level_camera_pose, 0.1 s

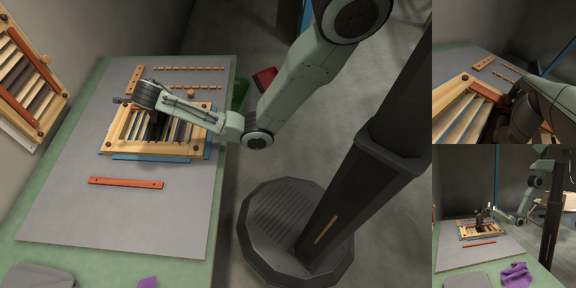R -289 697 662, -20 98 6, 12 -4 99, 17, tips 22 30 129, 23 82 129, 8 52 89, -13 48 79. Base. Camera 746, -8 81 58, 100 10 0
R428674415480598506512496599017t500500500i500500500m500500500r500500500 B500500500

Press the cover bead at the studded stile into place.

R428676415481598505512497599017i499500501m500501499
